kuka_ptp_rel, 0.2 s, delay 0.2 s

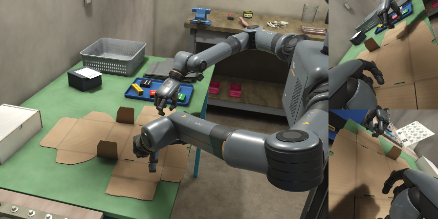R joints 49 75 -59 118 85 -40 -9, 548 -145 910, 5 7 -100, 51 86 8, 29, tips 17 15 108, 27 78 109, 6 44 75, -13 40 67. L joints 62 82 -75 118 98 -32 -18, 547 177 911, 5 -8 -100, -50 86 -9, 29, tips 17 -15 108, 27 -77 109, 6 -44 75, -13 -40 67. Torso joints 643. Base. Camera 380 963 1548, 14 -86 -49, -98 -18 5

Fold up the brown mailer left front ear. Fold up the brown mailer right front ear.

R: PTP_REL {A1 -2.23, A2 0.48, A3 -0.93, A4 0.85, A5 -2.25, A6 1.83, A7 0.11}
R: GRIP(29.6)
L: PTP_REL {A1 -1.98, A2 0.29, A3 -1.00, A4 0.63, A5 -1.78, A6 1.71, A7 -0.28}
L: GRIP(29.2)
